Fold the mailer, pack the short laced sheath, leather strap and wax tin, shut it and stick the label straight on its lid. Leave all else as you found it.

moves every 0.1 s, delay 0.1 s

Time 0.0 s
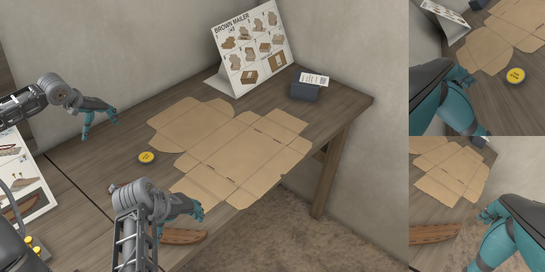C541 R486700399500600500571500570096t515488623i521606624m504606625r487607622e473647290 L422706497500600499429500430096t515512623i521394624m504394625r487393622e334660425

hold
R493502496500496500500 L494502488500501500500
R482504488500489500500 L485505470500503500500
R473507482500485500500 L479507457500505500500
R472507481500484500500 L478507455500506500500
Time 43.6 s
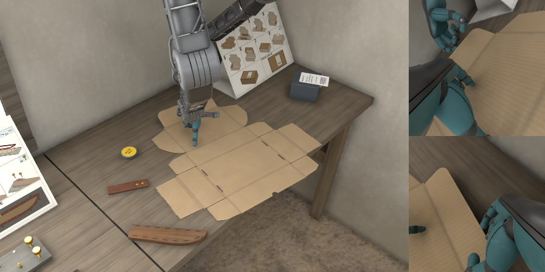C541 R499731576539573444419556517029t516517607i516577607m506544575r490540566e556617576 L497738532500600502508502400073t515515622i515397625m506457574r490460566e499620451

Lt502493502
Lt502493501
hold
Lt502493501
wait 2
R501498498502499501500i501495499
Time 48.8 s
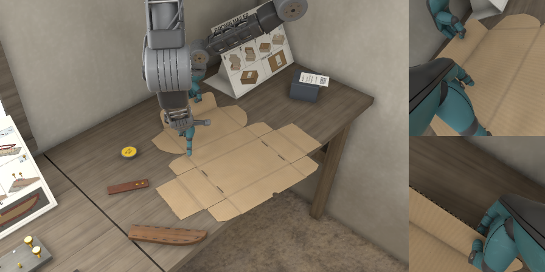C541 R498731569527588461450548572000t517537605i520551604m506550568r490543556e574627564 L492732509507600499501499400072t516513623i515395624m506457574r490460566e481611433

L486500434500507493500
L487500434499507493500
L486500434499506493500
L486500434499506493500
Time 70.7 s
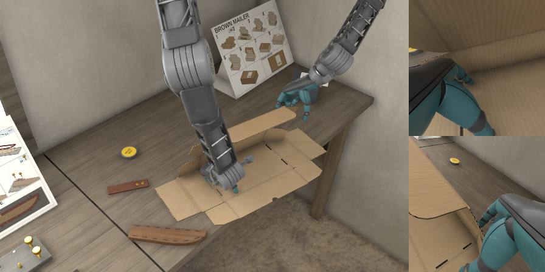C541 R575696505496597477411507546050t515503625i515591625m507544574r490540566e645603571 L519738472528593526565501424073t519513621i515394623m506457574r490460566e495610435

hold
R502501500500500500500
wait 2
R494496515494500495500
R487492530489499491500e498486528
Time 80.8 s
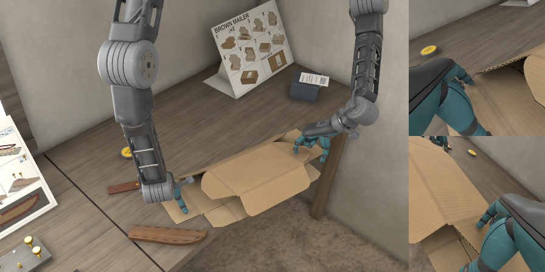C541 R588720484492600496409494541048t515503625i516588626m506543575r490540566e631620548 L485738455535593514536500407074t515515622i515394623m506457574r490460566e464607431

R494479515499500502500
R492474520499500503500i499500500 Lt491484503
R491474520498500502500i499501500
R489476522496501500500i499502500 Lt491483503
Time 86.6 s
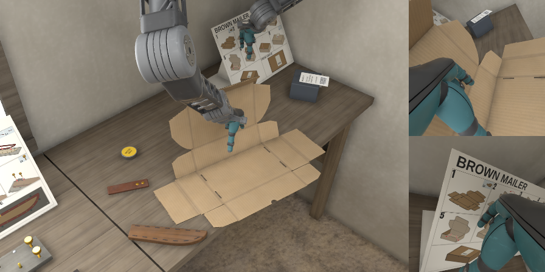C541 R546690601500600500478500598050t515503625i515591626m506543575r490540566e628597598 L531710493512599500461504408072t515512623i516394624m506457574r490460566e484596420

B498504496
B495514483
B492529466
B487542451
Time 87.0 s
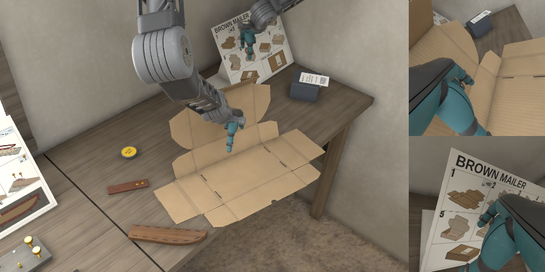C541 R547690599500600500480500598050t515503625i515591626m506543575r490540566e629597594 L530710492512599500459504409072t515512623i516394624m506457574r490460566e481596419

B482550442
B479551440
B479546444
B482537453
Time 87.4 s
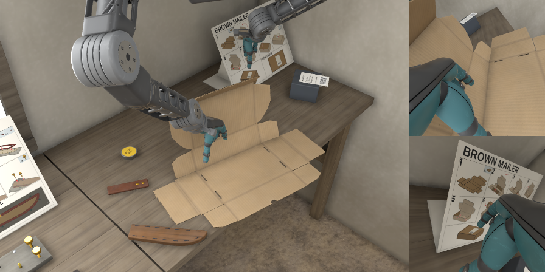C541 R546690581500600500497500600050t515503625i515591626m506543575r490540566e627597563 L511710478511599498445504417072t515512623i516394624m506457574r490460566e453596415

B486524468
B493510486
hold
hold
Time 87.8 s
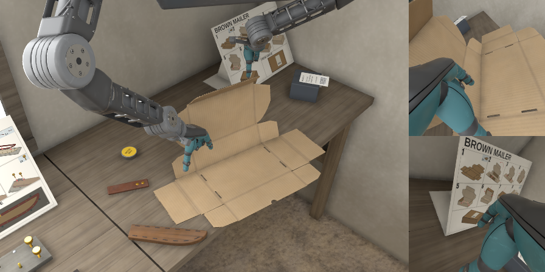C541 R546690568500600500507500600050t515503625i515591626m506543575r490540566e624597543 L501710469511599496437504423072t515512623i516394624m506457574r490460566e436596413

hold
hold
hold
hold
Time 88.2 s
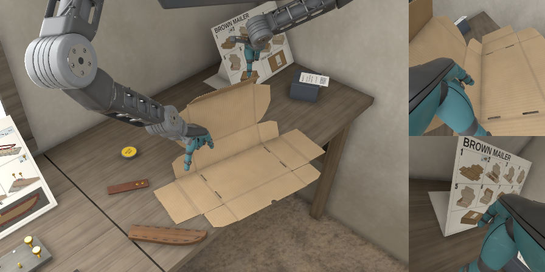C541 R546690570500600500507500600050t515503625i515591626m506543575r490540566e624597544 L501710470511599496437504423072t515512623i516394624m506457574r490460566e436596413

hold
R500505500e500505500 L500505500e500505500
R500512500e500513500 L500512500e500513500
R500519500e500519500 L500519500e500519500
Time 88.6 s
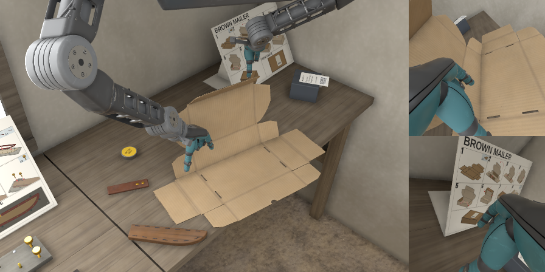C541 R546692570500600500507500600050t515503625i515591626m506543575r490540566e624598544 L501711470511599496437504423072t515512623i516394624m506457574r490460566e436597413

R500521500e500521500 L500521500e500521500
R500518500e500519500 L500518500e500518499
R500511500e500512500 L500510500e500511499
hold
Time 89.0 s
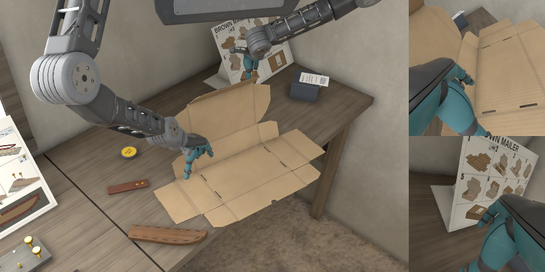C541 R546700569500600500507500600050t515503625i515591626m506543575r490540566e624606544 L501720470511599496437504423072t515512623i516394624m506457574r490460566e436605413

hold
R500500500 L500501500
hold
hold
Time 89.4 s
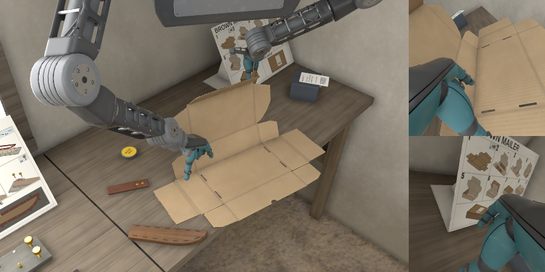C541 R546700569500600500507500600050t515503625i515591626m506543575r490540566e624607544 L501720470511599496437504423072t515512623i516394624m506457574r490460566e436606413

R526501501t500505496i500493491 L503501502500501500500
R552502502t501511489i500489485 L506502503500502501500
R565503498t500511483i501489484 L510502503501503501500
R561504491t500505489i501498493e530467482 L508502503501504501500
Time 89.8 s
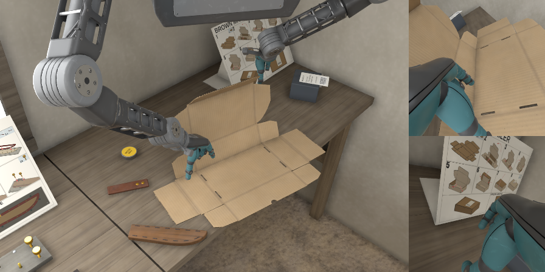C541 R560701570500600500507500600035t516512617i515580614m506543575r490540566e631602540 L503720471510599496435504424072t515512623i516394624m506457574r490460566e437607414

R556507481t500502493i501498496 L506503503500504501500
R554508474t499502500i500498499m500500499r500500499 L508503504500503501500
R550510466t500510498i501489496m500500497r500500497 L509503504501503501500
R545512461t500504498i500497498m500500499r500500499 L509503503501503501500
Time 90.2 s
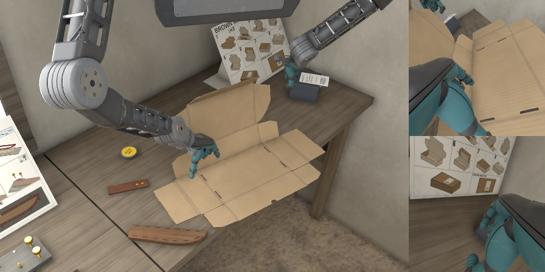C541 R585704561500600500507500600029t516516609i516576608m506544574r490540566e642589531 L506721473509600497431504428072t515512623i516394624m506457574r490460566e439609415

R539513455500499500500t501498498i500503500m500500501r500500501 L508502504500503501500
R535513451500498500500 L508502504500504501500
R529513448500496500500 L508503504501504501500
R523514446500493500500t500499500e500506493 L508503503501503501500
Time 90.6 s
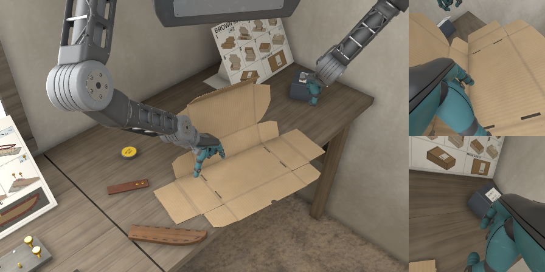C541 R601709541500600500504500600028t516517607i516577607m506544574r490540566e647584524 L510723475507600497427503432072t515512623i516394624m506457574r490460566e441612417

R516515443500489500500 L509502503500503501500
R511514443500487500500 L508502504500503501500
R505514441500486500500 L508503504501503501500
R500514441500486500500 L508503503501503501500
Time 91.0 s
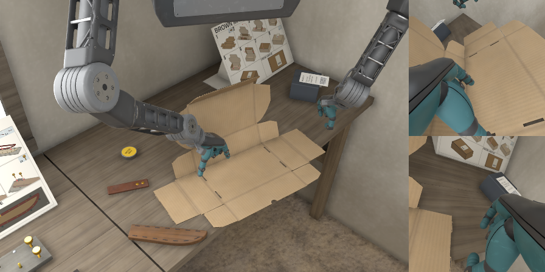C541 R608716516500600501487499599029t516517607i516577607m506544574r490540566e646589520 L514724476505600498424502435072t515512623i516394624m506457574r490460566e444614418

R493514441500486500500 L508502504500504501500
R487513442500487500500e485532487 L508502504500504501500
R480512444500486500500e482533486 L508503504501503501500
R474512447500486500500e481531483 L508503504501503501500
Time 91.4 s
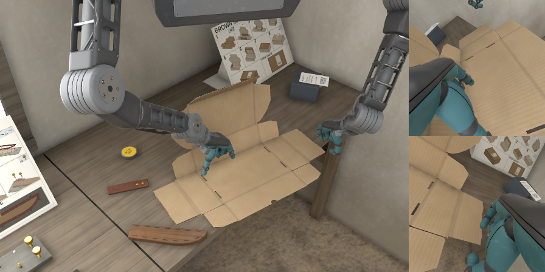C541 R603722490499600501467499594029t516517607i516577607m506544574r490540566e641601515 L517725478503600498421502439072t515512623i516394624m506457574r490460566e446616420

R468511451500486500500e479530481 L509502504501503501500
R461509455500486500500e478528482 L508502503500503501500
R454507461500486499500e478526484 L508503503500504501500
R449506468500487500500e477524486 L508503504501504501500
